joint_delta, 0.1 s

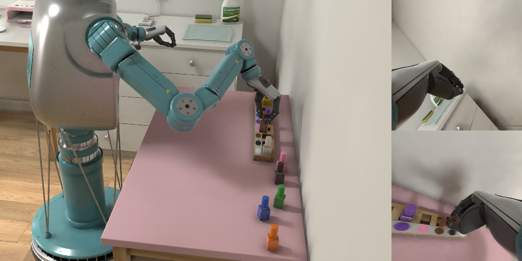R joints 54 45 -29 106 22 -110 73, 561 -390 858, -1 0 -100, 60 -80 -1, 10, tips 16 32 125, 22 58 125, 4 56 125. L joints 19 88 -53 138 -47 -60 118, 476 337 854, 71 1 -71, -71 -1 -71, 0, tips 14 -43 124, 21 -53 125, 4 -49 125. Torso joints 199. Base. Camera -112 -1529 1560, 31 81 -51, 94 -34 3

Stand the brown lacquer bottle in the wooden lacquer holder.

R499492494471488529495490t500516495i499492497m501494497 L500500500500499500501500t499498499i499502499m500501500 B500500500
